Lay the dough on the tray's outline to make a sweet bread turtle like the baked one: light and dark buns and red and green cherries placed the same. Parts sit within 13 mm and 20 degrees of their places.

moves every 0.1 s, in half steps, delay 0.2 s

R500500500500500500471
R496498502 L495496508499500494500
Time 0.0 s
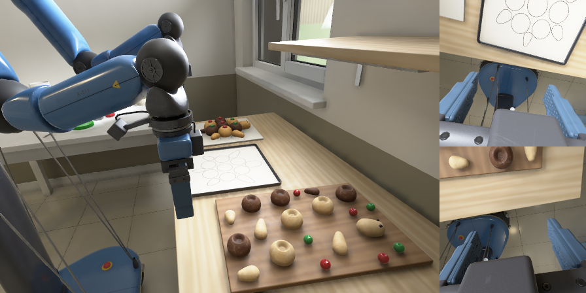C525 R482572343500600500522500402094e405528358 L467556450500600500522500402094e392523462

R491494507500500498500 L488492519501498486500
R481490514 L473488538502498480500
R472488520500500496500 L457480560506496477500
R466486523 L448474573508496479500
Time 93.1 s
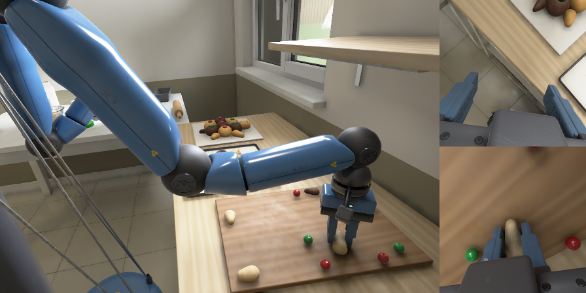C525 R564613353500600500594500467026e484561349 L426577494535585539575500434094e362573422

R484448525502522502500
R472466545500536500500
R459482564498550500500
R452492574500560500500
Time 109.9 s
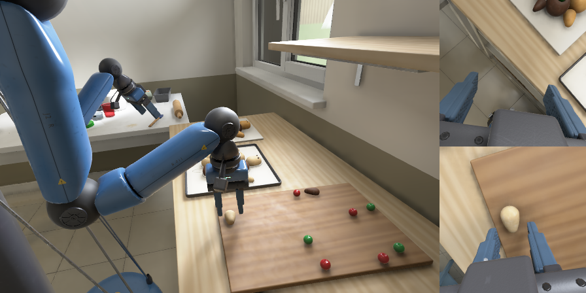C525 R503608372502600501600498505041e431573344 L425577494535585539575500434094e362573422

R498514500
hold
hold
hold
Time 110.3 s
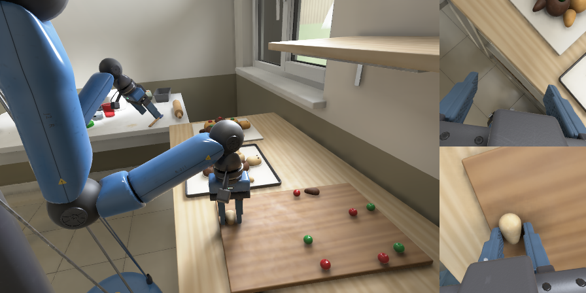C525 R503614372500600500600500505031e431573344 L426577494535585539575500434094e362573422

hold
hold
R500500498500500500497
hold
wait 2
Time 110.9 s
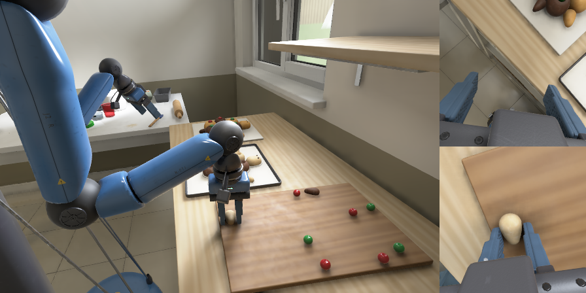C525 R503614372500600500600500505031e431573344 L426577494535585539575500434094e362573422

hold
hold
hold
R500498500500500500497
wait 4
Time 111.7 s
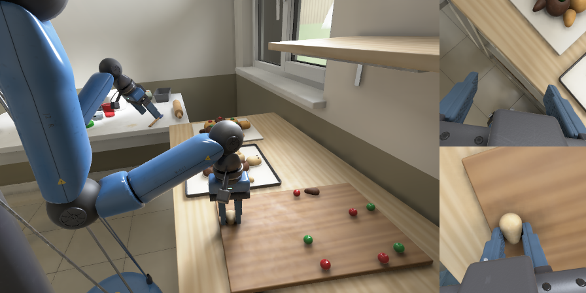C525 R503614372500600500600500505028e431573344 L426577494535585539575500434094e362573422

hold
R500484500502500496500
R500466502505500490500
R498448504505502490500
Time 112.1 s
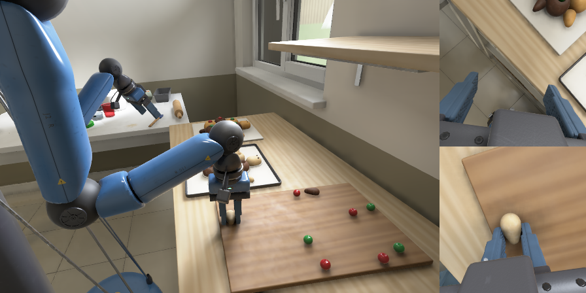C525 R503613372501600500600499505026e430572343 L426577494535585539575500434094e362573422

R497440508503504492500
R494450527505512492500
R488468549507522493500
R480484570508530499500
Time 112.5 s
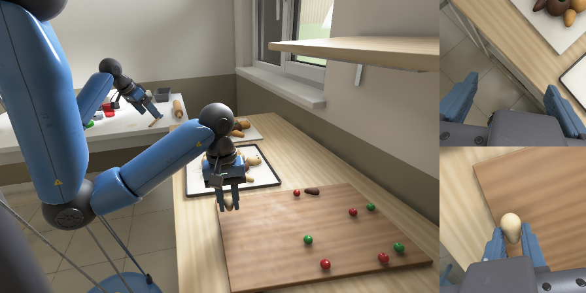C525 R503602374508600503600492502025e429572343 L426577494535585539575500434094e362573422

R475494582508534503500
R473500587508536505500
R473502589506538505500
R475504588507538507500
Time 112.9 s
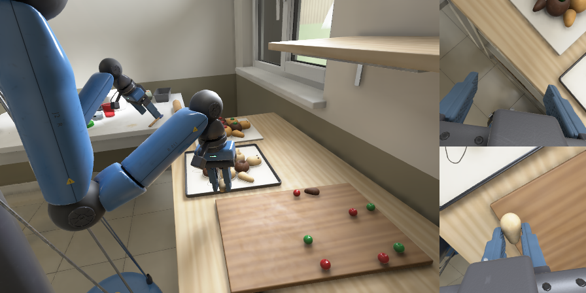C525 R498599390510599507597492479025e432573343 L426577494535585539575500434094e362573422

R475508586505538508500
R475510584503538508500
R476510578503534508500
R481508560501526506500
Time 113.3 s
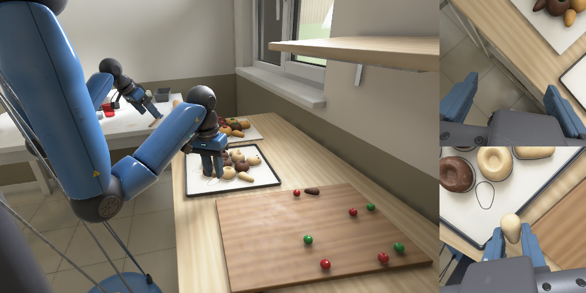C525 R492600409508599507587497451025e439573348 L426577494535585539575500434094e362573422

R487506539500518504500
R496502518
hold
hold
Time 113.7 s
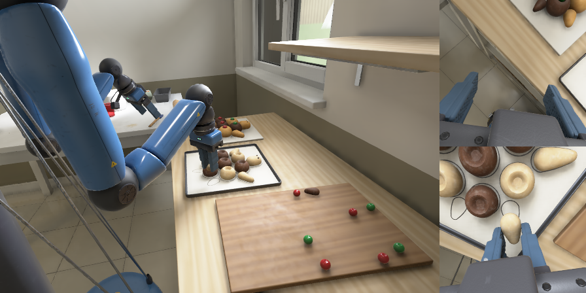C525 R489602421505600506577500437025e444572355 L426577494535585539575500434094e362573422

hold
hold
R500528500494500504500
R500554500489500509500
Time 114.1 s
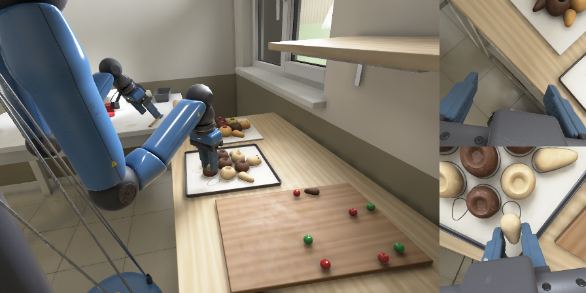C525 R489602421505600507577500437025e444572355 L426577494535585539575500434094e362573422

R500556500491500507500
R500546500494500502500
R498532498
R498516498500500500509
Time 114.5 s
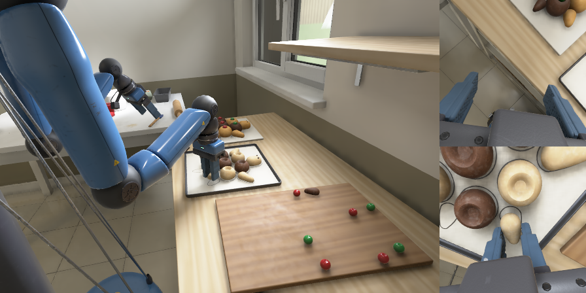C525 R489614421500600500577500437025e445572356 L426577494535585539575500434094e362573422

R500506500
hold
R500500500
hold
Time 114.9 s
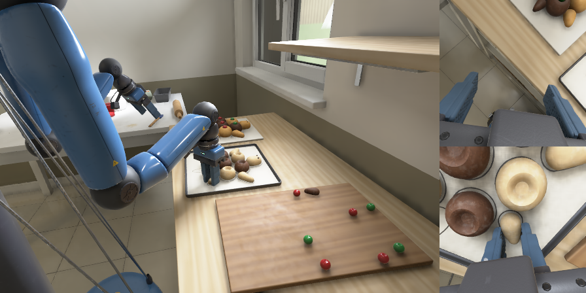C525 R489616421500600500577500437025e445572356 L426577494535585539575500434094e362573422

hold
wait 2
R500484500504500498500
R500466500508500495500
R502450500508500495500
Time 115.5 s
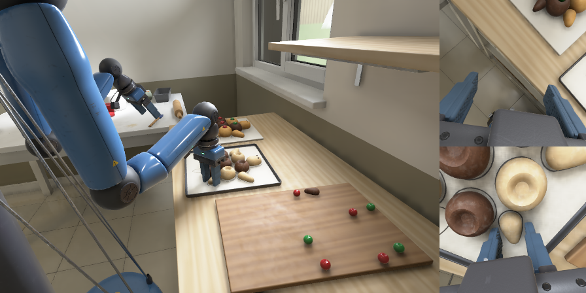C525 R489616421500600500577500437034e445572356 L426577494535585539575500434094e362573422

R506440499508502495500
R524442494508510495500
R545456486508520495500
R571476480504532498500
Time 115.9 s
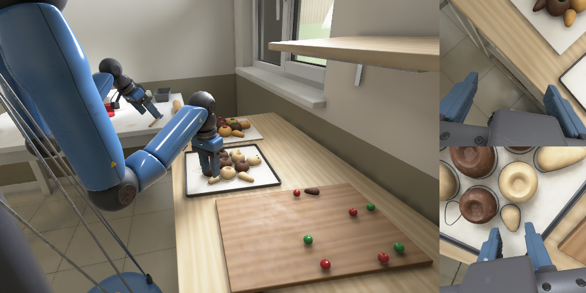C525 R490604420505600506576501435034e445572355 L426577494535585539575500434094e362573422

R588492475500540502500
R596500472498542504500
R598500470496544504500
R598500470496544504500
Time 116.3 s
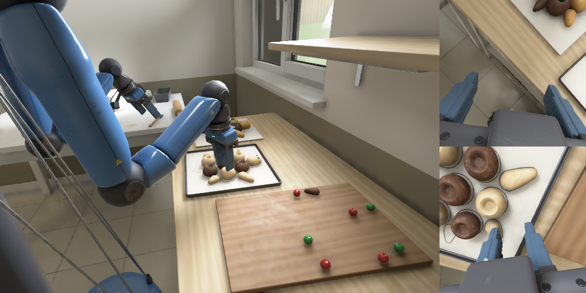C525 R504599416507599508561502420034e449571358 L425577494535585539575500434094e362573422

R596500472496544504500
R596500472497544506500
R596500470497544506500
R596504470497542506500
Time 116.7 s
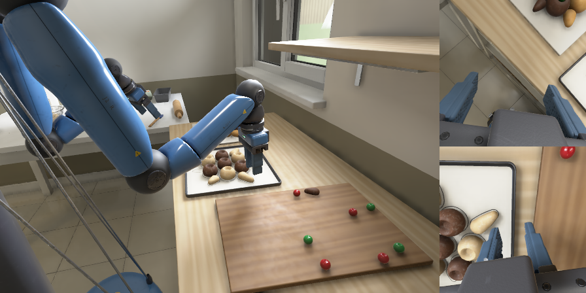C525 R528600409504600503526502404034e466567365 L426577494535585539575500434094e362573422

R594508472496542504500
R594510474498542500500
R588510475500540498500
R567508480500530498500
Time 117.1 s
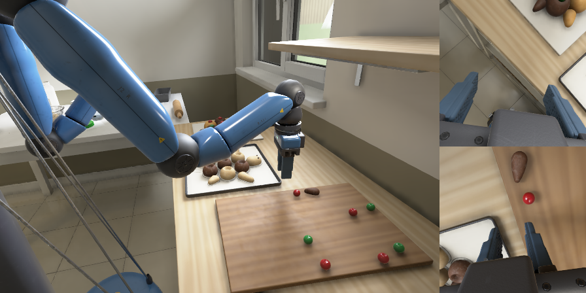C525 R547601403499600500498500400034e478561367 L426577494535585539575500434094e362573422

R541506489500518498500
R520504494500510498500
hold
hold
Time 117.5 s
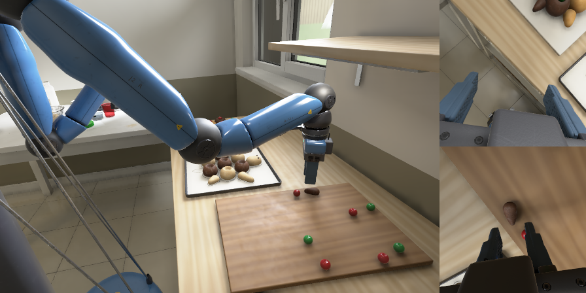C525 R562603399499600500474500403034e489554368 L426577494535585539575500434094e362573422

hold
R498522502500498500500
R498544502500496500500
R498546500
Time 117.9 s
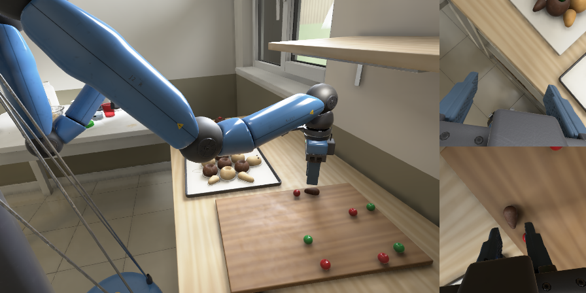C525 R563603399500600500473500404034e489554368 L426577494535585539575500434094e362573422

R500538500500498500491
R500526500
R500512500
R500504500
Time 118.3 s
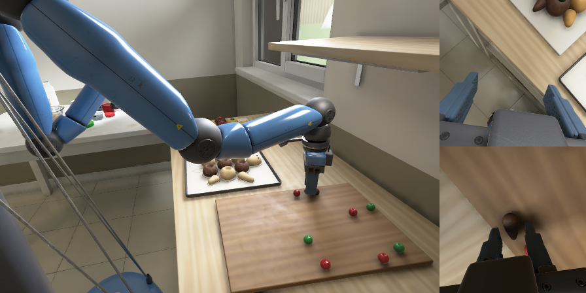C525 R562613399500600500475500403034e489554368 L426577494535585539575500434094e362573422

hold
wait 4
R500498500500500500497
hold
R500500500
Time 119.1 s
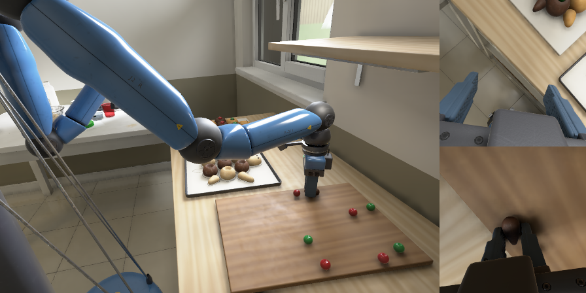C525 R562614399500600500475500403025e489554368 L426577494535585539575500434094e362573422

hold
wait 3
R500500500502500500497
hold
R500500500500500500500
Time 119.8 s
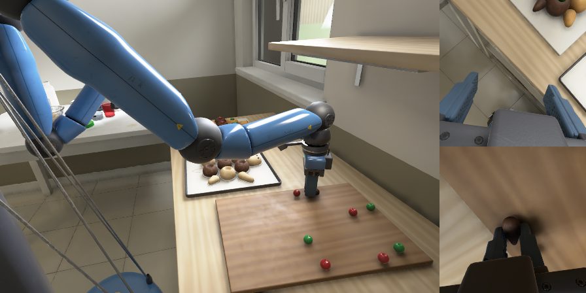C525 R562614399500600500475500403023e489554368 L426577494535585539575500434094e362573422

hold
hold
hold
hold
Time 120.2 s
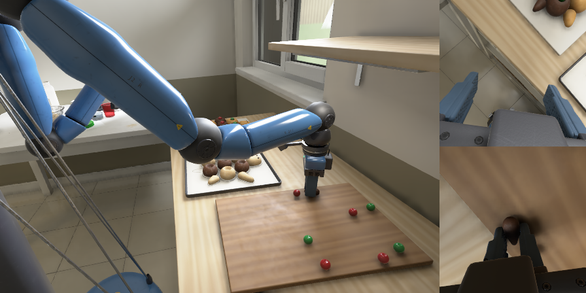C525 R563614399500600500475500403021e489554368 L426577494535585539575500434094e362573422

hold
R498482500
R498464500
R496448500
R490440503
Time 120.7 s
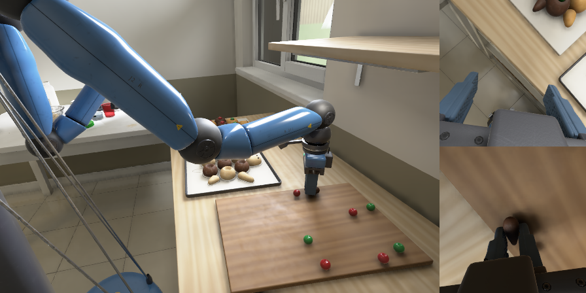C525 R562611399500600500475500403020e489555368 L426577494535585539575500434094e362573422

R469448515500496500500
R442464529500492500500
R419482539500488500500
R408494546500488500500
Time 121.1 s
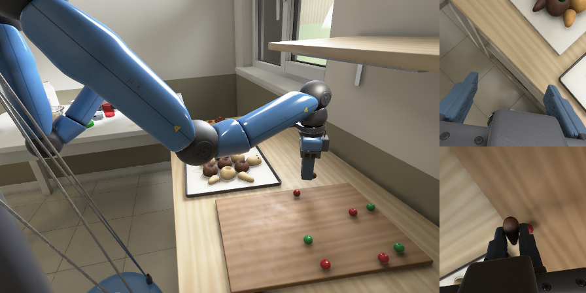C525 R556600402500600501478501403020e485557369 L426577494535585539575500434094e362573422

R402500548500488500500
R402502548502486500500
R402502546504486498500
R402500546506488496500
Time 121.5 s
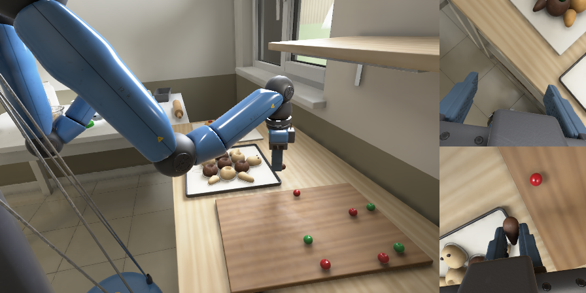C525 R537599412501600501486501401020e474562369 L426577494535585539575500434094e362573422

R402500548506488496500
R402500550504486498500
R404500548504486500500
R404502548504488500500
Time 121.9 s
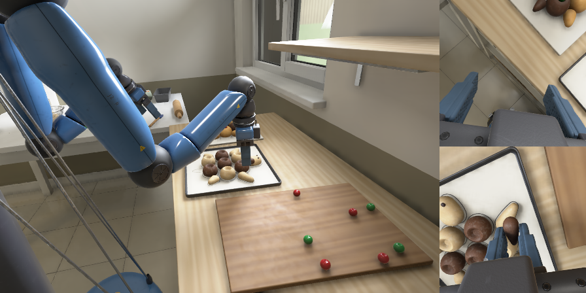C525 R512599424505600505498505400020e458568367 L426577494535585539575500434094e362573422

R402506548502488502500
R402510548500486504500
R406512548498486504500
R411512544496488504500
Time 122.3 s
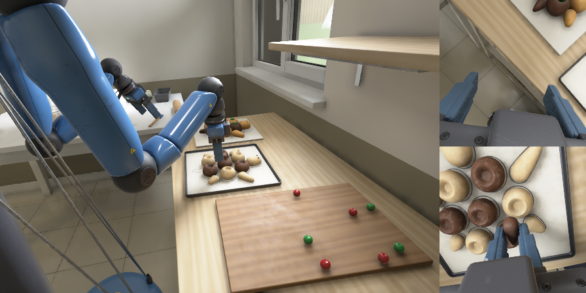C525 R493600433504600506506506400020e452570366 L426577494535585539575500434094e362573422

R433510534496492502500
R456508522498494502500
R479502510
hold
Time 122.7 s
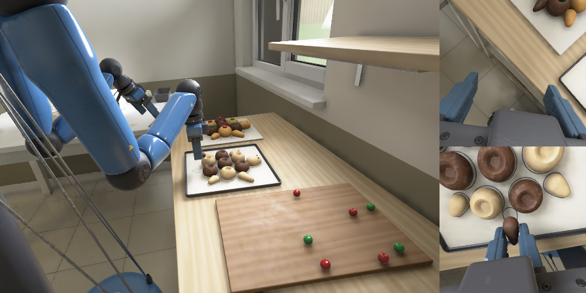C525 R476602441502600504514504401020e447570369 L426577494535585539575500434094e362573422

hold
R502500500
hold
hold
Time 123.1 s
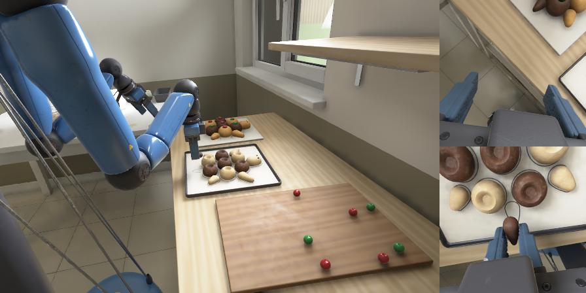C525 R475602442501600504515504401020e447570369 L426577494535585539575500434094e362573422

R500528500496498502500
R500554500492498503500
R500558498494498502500
R500546500
R500532500
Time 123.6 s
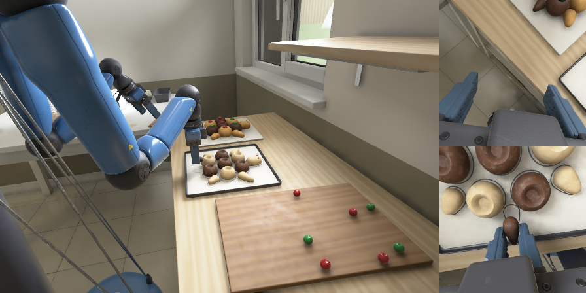C525 R475609442500600501516501401020e447570369 L426577494535585539575500434094e362573422

R498516498500500500508
R498506498
R500502500
hold
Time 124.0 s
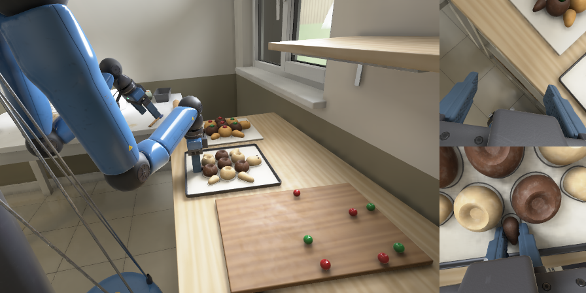C525 R475616442499600500516500401020e447570368 L426577494535585539575500434094e362573422

hold
hold
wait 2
R500484500
R500466500502500498500
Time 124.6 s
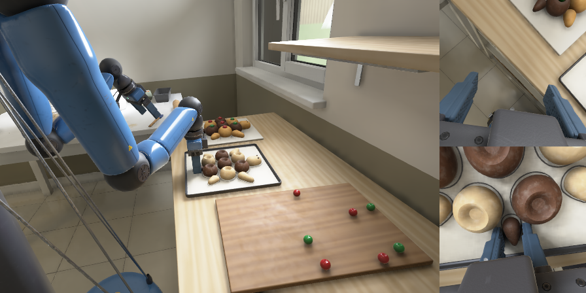C525 R475616442499600500516500401028e447570368 L426577494535585539575500434094e362573422

R500450500506500498500
R504440496508500497503
R521442488508500495500
R540452477508500495500
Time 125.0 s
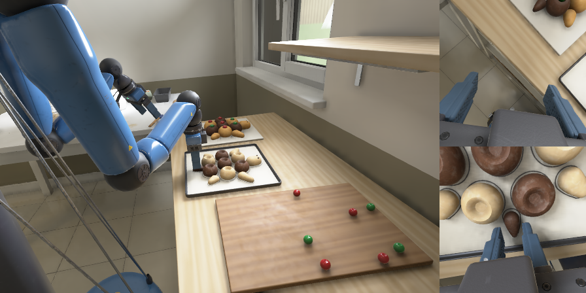C525 R475610442501600502516502401028e447570368 L426577494535585539575500434094e362573422

R563472463
R580492453502500498500
R588500448500500496500
R590500446496500496500
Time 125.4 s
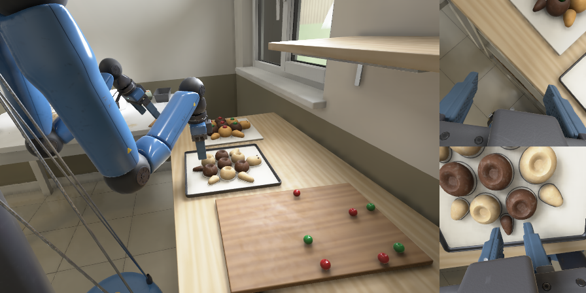C525 R486599436503600508517507402031e449570365 L426577494535585539575500434094e362573422

R590500446
R590500448
R590500448496500498500
R590500446494500501500
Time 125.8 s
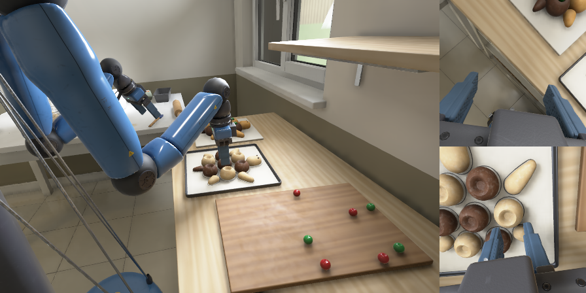C525 R503600425504600507517506402031e453570364 L426577494535585539575500434094e362573422

R588500446494500502500
R588500448494500502500
R588504448494500502500
R588508448494502504500
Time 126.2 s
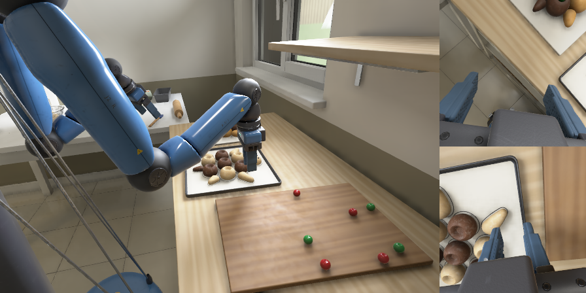C525 R525600412503600503517503401031e465567365 L426577494535585539575500434094e362573422

R586512449
R580512451
R561508463500500500500
R538504477
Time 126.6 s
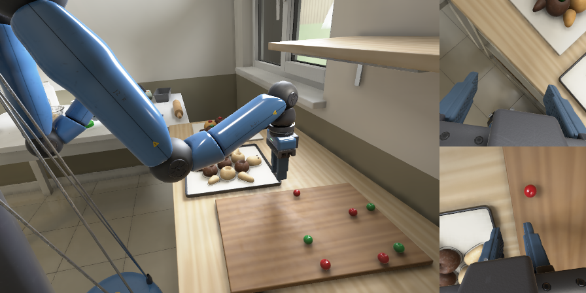C525 R542601402500600500516500401031e474563366 L426577494535585539575500434094e362573422

R517502491
hold
hold
hold
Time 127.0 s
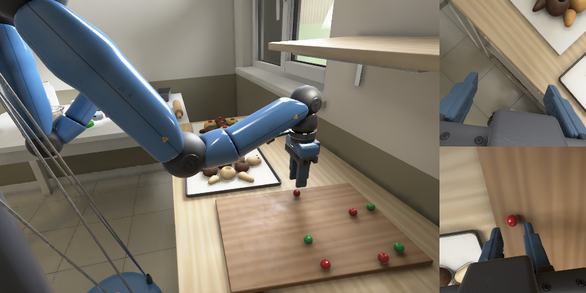C525 R552603396499600500516501401031e481560365 L426577494535585539575500434094e362573422

hold
R500520500500500500497
R500540500500500500496
R498544500
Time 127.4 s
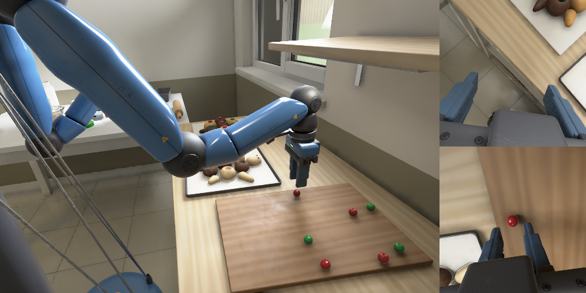C525 R552603396500600500516500401031e480560365 L426577494535585539575500434094e362573422

R500536500
R500524500500500500497
R500512500
R498504500500500500497
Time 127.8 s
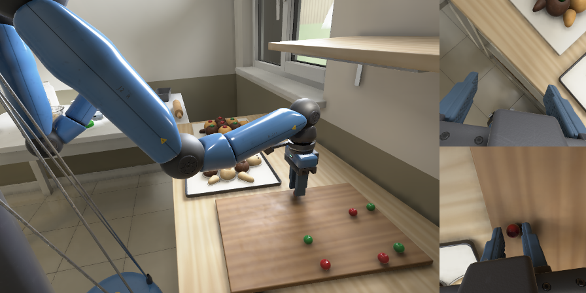C525 R552612396500600500516500401027e479561364 L426577494535585539575500434094e362573422

hold
R500498500500500498497
hold
hold
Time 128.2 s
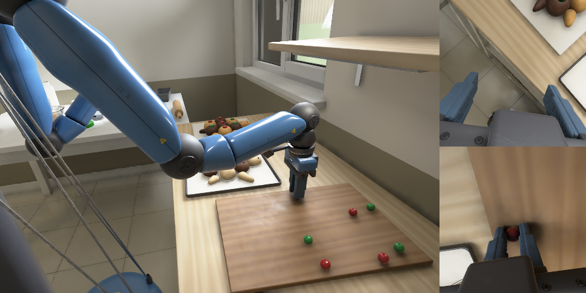C525 R552613396500600500516500401021e479561364 L426577494535585539575500434094e362573422

R500484500
R500466500
R498448502
R493440507
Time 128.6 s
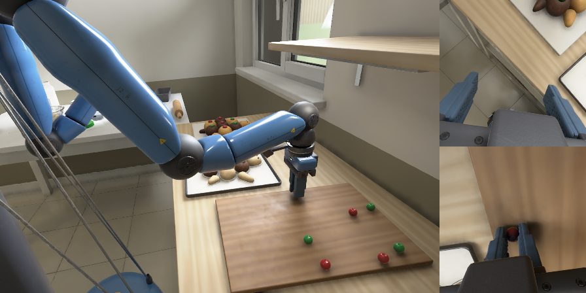C525 R552612396500600500516500401019e479561364 L426577494535585539575500434094e362573422

R474448522
R455462542
R437480559
R426494570502500500500
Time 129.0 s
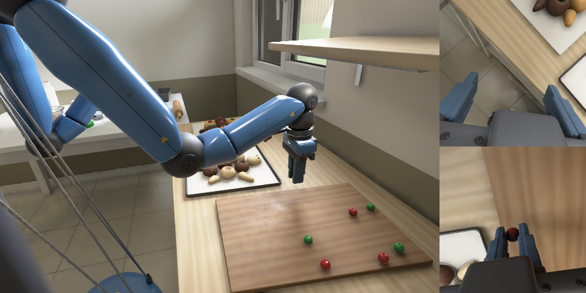C525 R550600399501600500516500401019e479561366 L426577494535585539575500434094e362573422

R422500575504500498500
R422500573
R424500573504500498500
R424502573
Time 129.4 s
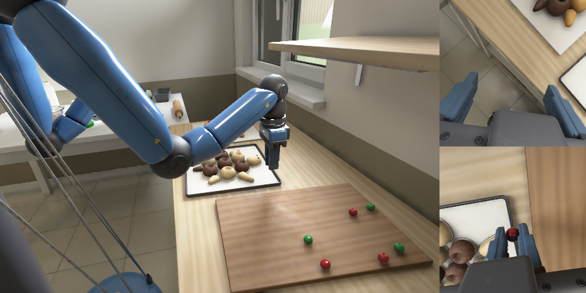C525 R534598413502600501516501401019e471564369 L426577494535585539575500434094e362573422

R422506575500500502500
R422510575498500504500
R424512573496498504500
R429512566496498504500
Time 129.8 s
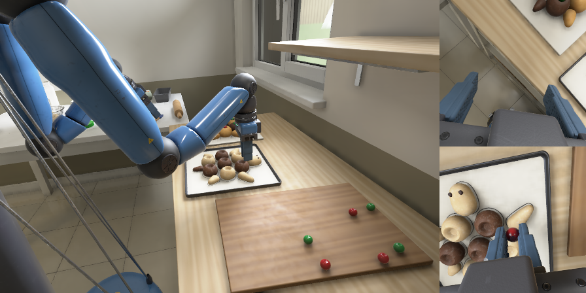C525 R515599432502600502516501401019e462565375 L426577494535585539575500434094e362573422

R446508551
R466504531
R485502513
hold
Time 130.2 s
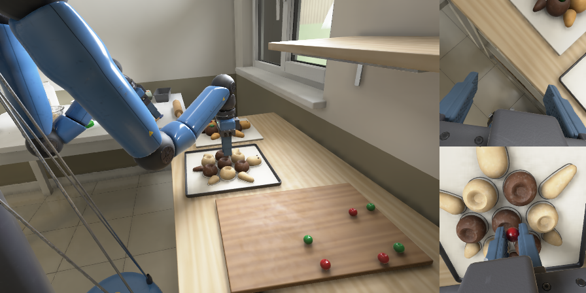C525 R501601445500600499517499401019e459564380 L426577494535585539575500434094e362573422

R500500500
hold
R500504500
R500520498
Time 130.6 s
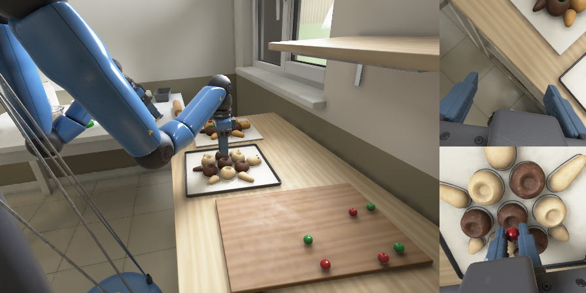C525 R500601446500600500517500401019e459564380 L426577494535585539575500434094e362573422

R500538498
R500534498
R500518500500502500505
hold
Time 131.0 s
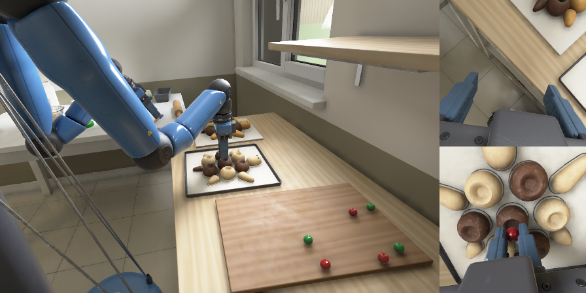C525 R500606446500600500517500401019e459564379 L426577494535585539575500434094e362573422

hold
hold
R500500500
hold
